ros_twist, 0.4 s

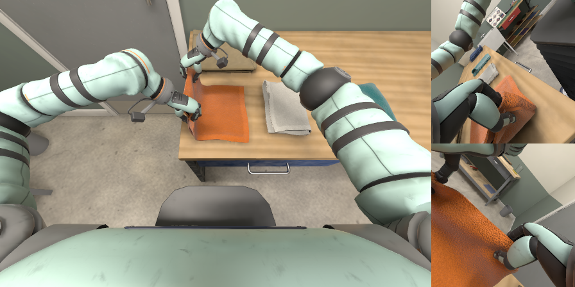R 557 83 892, 0 3 -100, 0 100 3, 3, tips 15 35 102, 18 52 106, 2 50 105. L 391 73 890, 0 -4 -100, 0 100 -4, 1, tips 14 -23 104, 18 -37 104, 4 -37 104. Base. Head 0 57. Camera 157 1 1285, 37 0 -93, 0 -100 0

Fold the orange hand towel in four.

right_twist: {linear: {x: 0.000, y: -0.086, z: 0.041}, angular: {x: 0.23, y: 0.01, z: 0.00}}
right_gripper: {position: 0.000}
right_thumb: {thumb_x: 0.000, thumb_y: 0.000, thumb_z: 0.000}
right_index: {index_x: 0.000, index_y: -0.003, index_z: -0.001}
right_middle: {middle_x: 0.000, middle_y: 0.000, middle_z: 0.000}
left_twist: {linear: {x: -0.001, y: -0.086, z: 0.044}, angular: {x: 0.18, y: 0.00, z: 0.00}}
left_gripper: {position: 0.000}
left_thumb: {thumb_x: 0.000, thumb_y: 0.000, thumb_z: 0.000}
left_index: {index_x: 0.000, index_y: 0.000, index_z: 0.000}
left_middle: {middle_x: 0.000, middle_y: 0.000, middle_z: 0.000}
cmd_vel: {linear: {x: 0.000, y: 0.000}, angular: {z: 0.000}}
head: {pan: 0.00, tilt: 0.00}
